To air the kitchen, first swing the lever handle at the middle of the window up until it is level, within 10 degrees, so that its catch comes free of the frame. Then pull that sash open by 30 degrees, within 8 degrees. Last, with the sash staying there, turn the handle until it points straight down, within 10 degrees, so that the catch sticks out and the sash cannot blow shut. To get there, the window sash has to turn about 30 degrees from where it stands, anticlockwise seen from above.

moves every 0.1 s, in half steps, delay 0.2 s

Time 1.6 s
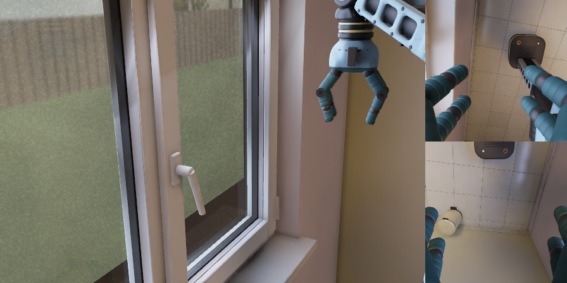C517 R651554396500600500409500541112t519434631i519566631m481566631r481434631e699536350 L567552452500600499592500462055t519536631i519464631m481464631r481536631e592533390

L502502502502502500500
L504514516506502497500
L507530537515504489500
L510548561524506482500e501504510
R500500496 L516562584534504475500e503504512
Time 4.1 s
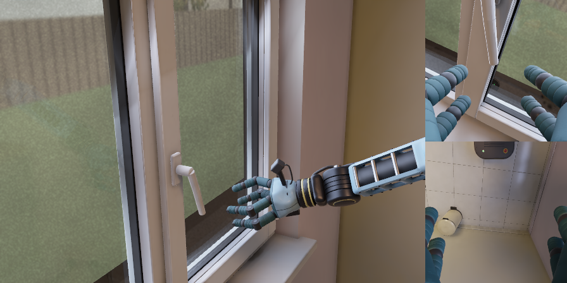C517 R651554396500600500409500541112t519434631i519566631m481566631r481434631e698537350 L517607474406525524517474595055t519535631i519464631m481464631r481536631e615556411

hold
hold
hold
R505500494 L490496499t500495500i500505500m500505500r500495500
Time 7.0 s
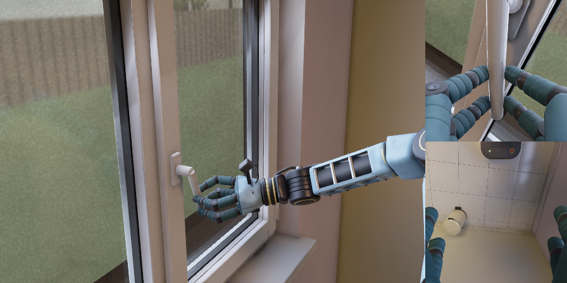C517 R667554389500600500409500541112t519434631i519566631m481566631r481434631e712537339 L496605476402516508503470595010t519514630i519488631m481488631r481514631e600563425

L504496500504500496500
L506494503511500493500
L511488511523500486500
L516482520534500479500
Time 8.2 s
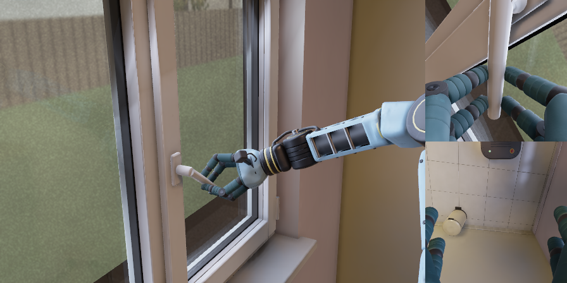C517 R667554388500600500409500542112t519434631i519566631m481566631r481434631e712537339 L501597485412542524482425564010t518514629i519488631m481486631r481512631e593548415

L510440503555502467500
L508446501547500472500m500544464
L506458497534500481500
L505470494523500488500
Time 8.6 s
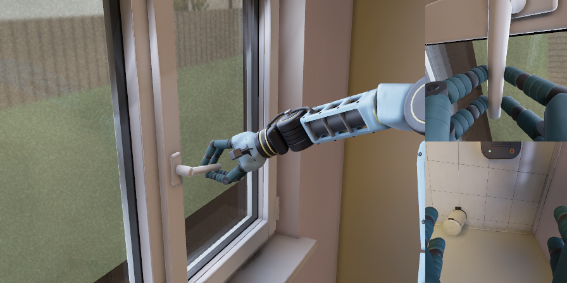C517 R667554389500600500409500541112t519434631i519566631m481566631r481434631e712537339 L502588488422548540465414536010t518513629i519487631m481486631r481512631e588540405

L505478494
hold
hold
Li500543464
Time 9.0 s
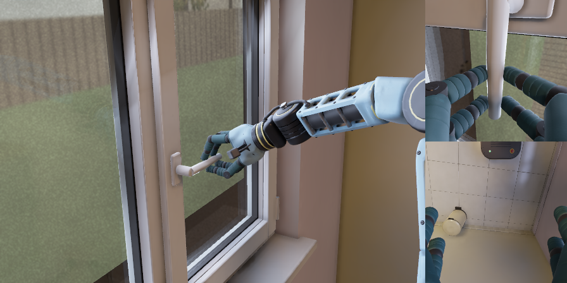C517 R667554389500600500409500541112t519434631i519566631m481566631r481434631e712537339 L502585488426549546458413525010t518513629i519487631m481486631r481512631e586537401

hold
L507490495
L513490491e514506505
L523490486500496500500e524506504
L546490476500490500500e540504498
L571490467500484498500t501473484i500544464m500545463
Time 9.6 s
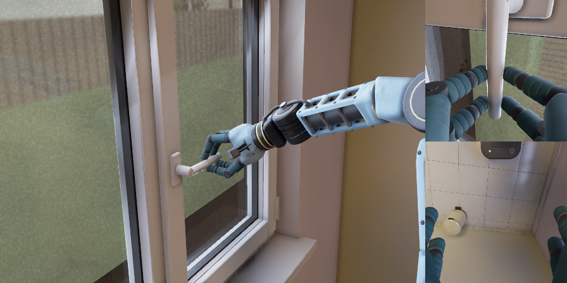C517 R666554389500600500409500541112t519434631i519566631m481566631r481434631e712537339 L503585488426549546457413524010t518513629i519487631m481486631r481512631e586537400

L598490459498478498500
L615488457498472496500
L624490460498470496500
L626490466499470494500e552512485
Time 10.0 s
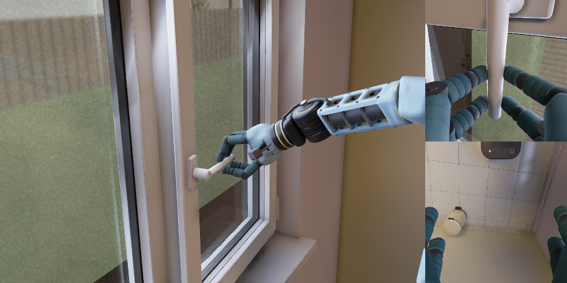C517 R666554389500600500409500541112t519434631i519566631m481566631r481434631e713537339 L511585484423550540454414521010t519513629i519487631m481486631r481512631e595537398

L625490474499470494500t499472482m500544464e543514490
L622490479499470494500e528512497
L622490485499470494500e522512504
L622490489499472494500e521516512
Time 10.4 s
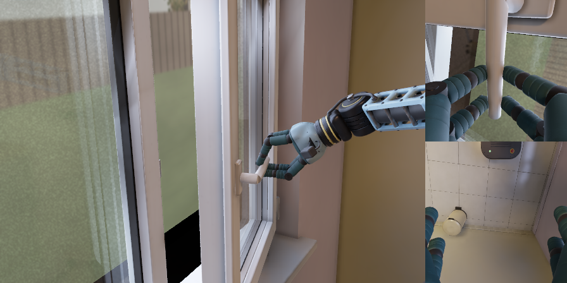C517 R667554388500600500409500541112t519434631i519566631m481566631r481434631e713537339 L533585478419553523448415512009t519512629i519486631m481486631r481512630e605539395

L611492494498476496500e520520518
L595492497500480496500e512516521
L568492498500484498500e500510520
L542492500500490498500e492504517
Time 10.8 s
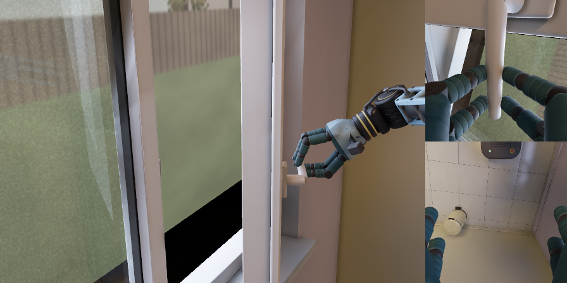C517 R667554388500600500409500541112t519434631i519566631m481566631r481434631e712537339 L552584476418556509444417504009t518512629i519486631m481486631r481512630e610542395

L520496500494496499500e490504517
L506500499488498501500
L502510498476500502500
L502524498462500502500
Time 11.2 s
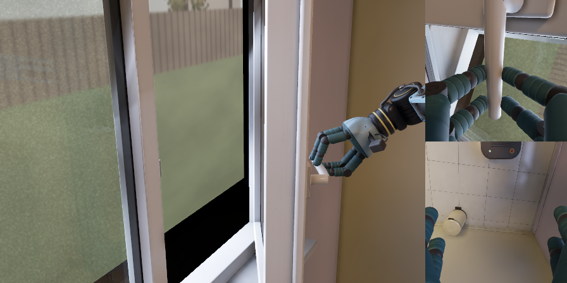C517 R667554388500600500409500541112t519434631i519566631m481566631r481434631e712537339 L559585476418557503443418502009t518511628i519486631m481486631r481512630e610543398

L502540496445500503500t500474484m500543465
L501554490431500506500m500542467r500457465
L500558484423502505500e506554565
L498558476421502505500e512558559
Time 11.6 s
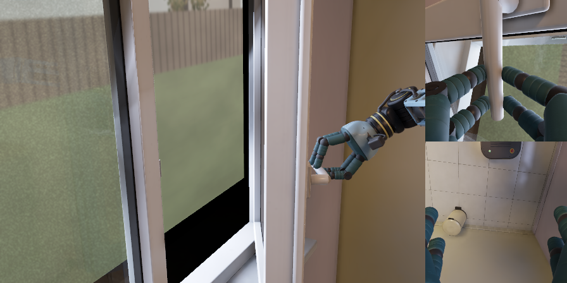C517 R667554388500600500409500541112t519434631i519566631m481566631r481434631e712537339 L560588476417555491445419519009t518512628i519486631m481488630r481514630e608545404

L499554470419502504500
L497552464419502504500
L498548456419502504500
L497542451421502505500
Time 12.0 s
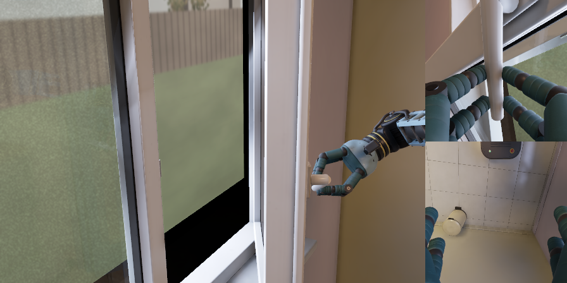C517 R667554389500600500409500541112t519434631i519566631m481566631r481434631e712537339 L560597473415543470448433553009t519512629i519486631m481488630r481514630e609554413

L497538445421502505500
L497532442421502505500
L498524440425502505500
L497516443431500504500
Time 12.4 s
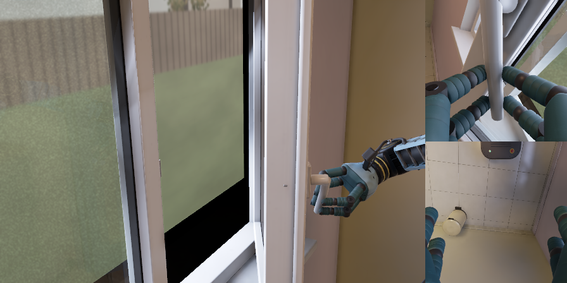C517 R667554389500600500409500541112t519434631i519566631m481566631r481434631e712537339 L559603467413524457450461578009t519512629i519486631m481488630r481514630e610560418

L497510447443500503500e528530501
L496504455454500502500e524524498
L498502462466500503500
L497498470476500502500t500473483m500541468r500456465
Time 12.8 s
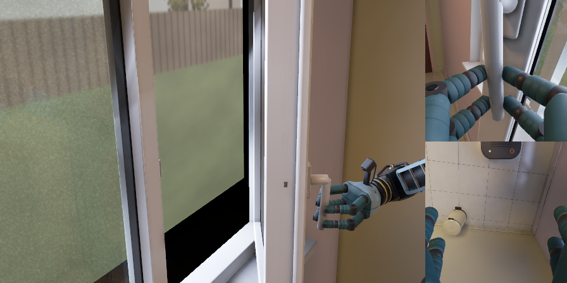C517 R667554389500600500409500541112t519434631i519566631m481566631r481434631e712537339 L559606460412506452452491587009t519512629i519486631m481488630r481514630e615564418

hold
L498496482
hold
hold
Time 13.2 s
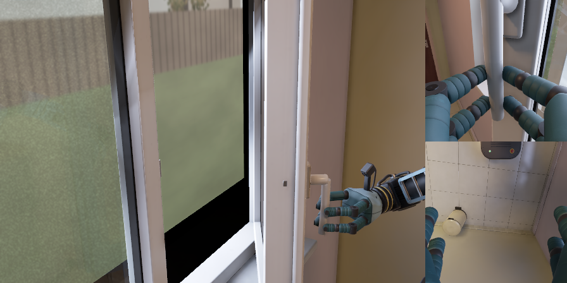C517 R667554389500600500409500541112t519434631i519566631m481566631r481434631e712537339 L559606457412499452452501588009t519512629i519486631m481488630r481514630e617566417

L501500488498498500500t500485493i500526486m500524487r500474486
L501500490502498500500t500499500i500499500m500501500r500501500
L503500494506498501500t500502500i500498500m500498500r500502500
L502500498506500501500t500503500i500496500m500496500r500503500
R500500496 L506500501504500500500t500510500i500487500m500487500r500510500
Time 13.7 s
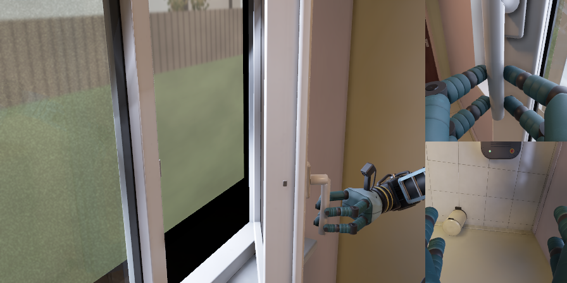C517 R667554389500600500409500541112t519434631i519566631m481566631r481434631e712537339 L559606457412500452452500588011t519513629i519486631m481488631r481515631e617566417

L514500505502500500500t500522501i500480500m500476500r500521500
L527500513m500481500r500518500
L539500518t500511501r500511500
L546498522m500496500
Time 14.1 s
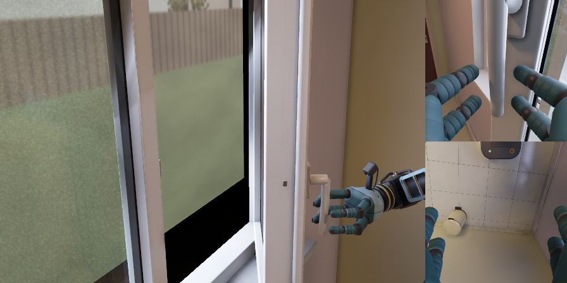C517 R667554388500600500409500541112t519434631i519566631m481566631r481434631e712537339 L560606458412501452452497588041t519529631i519472632m481472631r481529631e617567418

L548498523
L539498516
L525498510
L512498503
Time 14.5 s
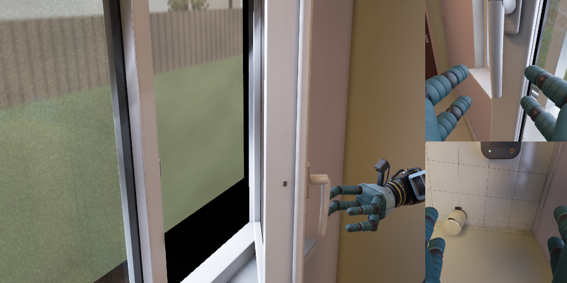C517 R667554388500600500409500542112t519434631i519566631m481566631r481434631e712537339 L567606462412501452452497588055t519536631i519465631m481465631r481535631e618570419

hold
hold
hold
hold
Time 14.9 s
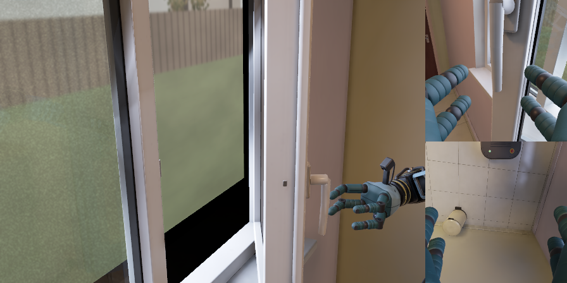C517 R667554388500600500409500541112t519434631i519566631m481566631r481434631e712537339 L571606463412501452452498588055t519536631i519464631m481464631r481535631e618572420

hold
L498500498
hold
hold
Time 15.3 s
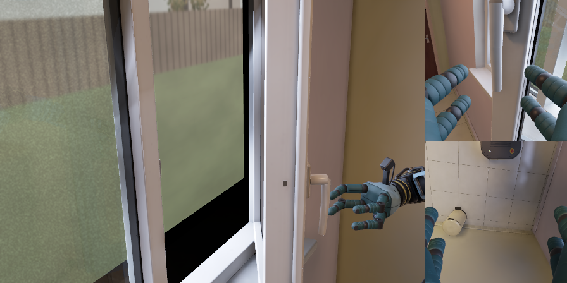C517 R667554388500600500409500541112t519434631i519566631m481566631r481434631e712537339 L571606463412501452452498588055t519536631i519464631m481464631r481535631e618572420

hold
hold
hold
hold
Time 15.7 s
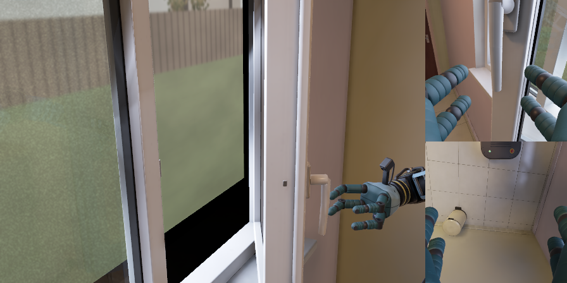C517 R667554388500600500409500541112t519434631i519566631m481566631r481434631e712537339 L571606464412501452452498588055t519536631i519464631m481464631r481535631e618572420

done
